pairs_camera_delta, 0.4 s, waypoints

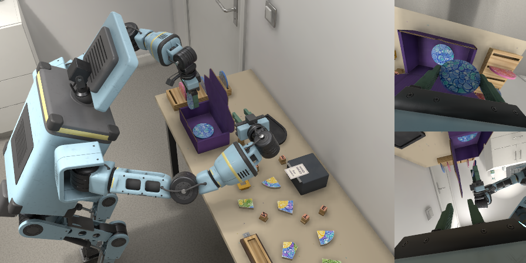R 158 -63 1725, -35 -52 78, -93 31 -21, 35. L -21 -142 1966, 12 68 73, -35 -65 67, 89. Base. Camera 1455, -4 -70 -72

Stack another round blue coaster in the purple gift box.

R: position x=+0 y=+1 z=+0 rotation rx=+0.6 ry=+0.3 rz=+0.3 | L: position x=+21 y=+58 z=-38 rotation rx=-1.8 ry=-3.5 rz=+3.4 grip=-5
